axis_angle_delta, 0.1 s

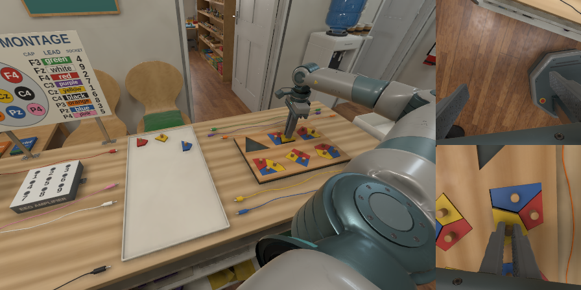R 357 -737 51, 0 0 -100, 72 -69 0, 12. L 390 409 228, 0 0 -100, 0 -100 0, 128. Base. Head -45 41. Camera 112 -61 554, 53 -53 -66, -71 -71 0

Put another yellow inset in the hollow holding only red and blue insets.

right position: -0.1 0.0 -0.6; rotation: 0.10 0.19 -0.98 0.2; gripper: 0.7
left position: 0.0 0.0 0.0; rotation: -0.85 -0.53 -0.01 0.1
base: 0.0 0.0 0.0
head: 0.1 0.0
